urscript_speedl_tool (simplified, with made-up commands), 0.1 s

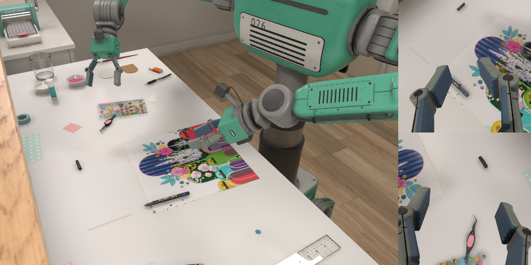R -281 501 946, -3 72 -69, -98 11 16, 76. L -6 504 679, -79 55 25, 28 -4 96, 34. Base. Camera 682, 0 58 81, 100 0 0

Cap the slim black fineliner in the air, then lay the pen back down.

right: speedl(in_tool([0.046, 0.083, 0.200, 0.38, 0.10, -0.43]), a=5)
right: rq_move(176)
left: speedl(in_tool([-0.080, -0.042, 0.121, 0.39, -0.20, -0.30]), a=5)
left: rq_move(180)
set_base([0.000, 0.000, 0.00])
